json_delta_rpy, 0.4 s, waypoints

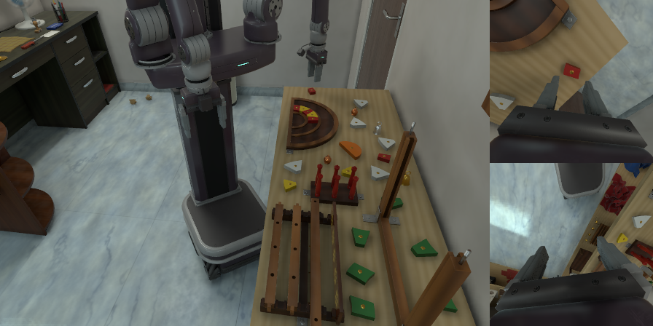R 324 -128 233, 0 0 -100, 0 100 0, 94. L -54 504 81, 0 -1 -100, -100 7 0, 47. Base. Camera 1078 -322 745, -71 29 -65, 41 91 -4

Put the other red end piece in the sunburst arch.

{"right": {"position": {"x": -0.1, "y": -0.1, "z": 0.1}, "rotation": {"roll": 0.1, "pitch": 0.0, "yaw": 0.0}}, "left": {"position": {"x": 0.1, "y": -0.3, "z": -22.8}, "rotation": {"roll": 0.4, "pitch": -0.2, "yaw": 0.0}, "grip": 0.54}, "base": {"forward": 0.1, "left": 0.0, "turn_left": 0.0}}
